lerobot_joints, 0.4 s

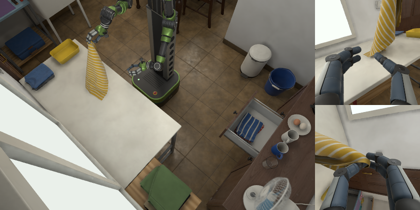R joints -30 -10 133 -20 -91 28, 518 -99 664, 97 -8 -23, 23 -2 97, 0, tips 0 -4 141, 12 5 144, -12 6 144. L joints 23 -21 76 83 -80 -48, 399 131 398, 92 -40 0, -38 -87 -31, 30, tips 0 24 145, 12 -23 147, -12 -23 147. Torso joints 842. Base. Camera 914 989 1827, -29 -31 -91, -69 73 -3
{"right_j1.pos": -29.9, "right_j2.pos": -10.2, "right_j3.pos": 132.6, "right_j4.pos": -19.6, "right_j5.pos": -91.0, "right_j6.pos": 28.5, "right_grip.pos": 0, "right_thumb_x.pos": 0.0, "right_thumb_y.pos": -4.1, "right_thumb_z.pos": 141.2, "right_index_x.pos": 11.5, "right_index_y.pos": 5.3, "right_index_z.pos": 143.8, "right_middle_x.pos": -11.5, "right_middle_y.pos": 5.6, "right_middle_z.pos": 144.2, "left_j1.pos": 23.4, "left_j2.pos": -21.3, "left_j3.pos": 76.1, "left_j4.pos": 83.4, "left_j5.pos": -79.9, "left_j6.pos": -48.0, "left_grip.pos": 24, "left_thumb_x.pos": 0.0, "left_thumb_y.pos": 24.2, "left_thumb_z.pos": 145.3, "left_index_x.pos": 11.5, "left_index_y.pos": -22.8, "left_index_z.pos": 146.6, "left_middle_x.pos": -11.5, "left_middle_y.pos": -23.1, "left_middle_z.pos": 146.7, "t1.pos": 842.1, "forward.pos": 0.0, "left.pos": 0.0, "turn_left.pos": 0.0}

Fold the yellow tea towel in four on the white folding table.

{"right_j1.pos": -29.2, "right_j2.pos": -9.2, "right_j3.pos": 131.4, "right_j4.pos": -19.1, "right_j5.pos": -90.9, "right_j6.pos": 28.0, "right_grip.pos": 0, "right_thumb_x.pos": 0.0, "right_thumb_y.pos": 11.7, "right_thumb_z.pos": 132.2, "right_index_x.pos": 11.5, "right_index_y.pos": -6.6, "right_index_z.pos": 137.8, "right_middle_x.pos": -11.5, "right_middle_y.pos": -7.4, "right_middle_z.pos": 137.7, "left_j1.pos": 22.7, "left_j2.pos": -20.4, "left_j3.pos": 75.4, "left_j4.pos": 83.6, "left_j5.pos": -79.3, "left_j6.pos": -47.5, "left_grip.pos": 24, "left_thumb_x.pos": 0.0, "left_thumb_y.pos": 23.6, "left_thumb_z.pos": 145.2, "left_index_x.pos": 11.5, "left_index_y.pos": -22.9, "left_index_z.pos": 146.6, "left_middle_x.pos": -11.5, "left_middle_y.pos": -22.6, "left_middle_z.pos": 146.7, "t1.pos": 842.0, "forward.pos": -52.4, "left.pos": -10.1, "turn_left.pos": 0.0}
